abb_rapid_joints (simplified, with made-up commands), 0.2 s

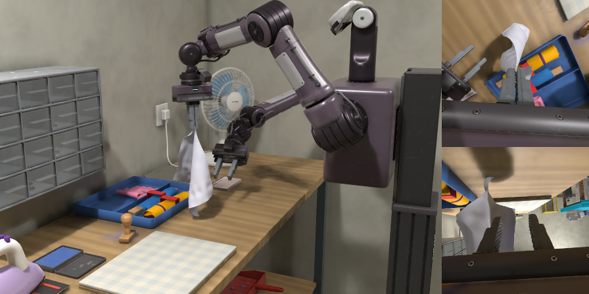R joints 94 47 -108 107 -20 29 68, 463 27 930, -7 86 -50, -100 -9 0, 37. L joints 149 6 -142 82 -67 65 109, 514 122 1105, -6 5 -100, 64 77 0, 2. Torso joints 649. Base. Camera -156 1450 1405, 39 -89 -24, -92 -40 -1
T_ROB_R: MoveAbsJ [93.9,47.0,-108.4,106.9,-20.5,29.0,68.1], v10, fine, tool0;
T_ROB_R: g_MoveTo 37.0;
T_ROB_L: MoveAbsJ [148.9,5.6,-141.9,82.4,-67.1,64.6,108.7], v10, fine, tool0;
T_ROB_L: g_MoveTo 1.8;
Set_torso [649.2];
Set_base [0.0,0.0,0.0];

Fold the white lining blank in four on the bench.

T_ROB_R: MoveAbsJ [93.9,47.0,-108.5,106.9,-20.5,28.9,68.0], v10, fine, tool0;
T_ROB_L: g_MoveTo 2.9;
Set_base [-0.1,0.0,0.0];
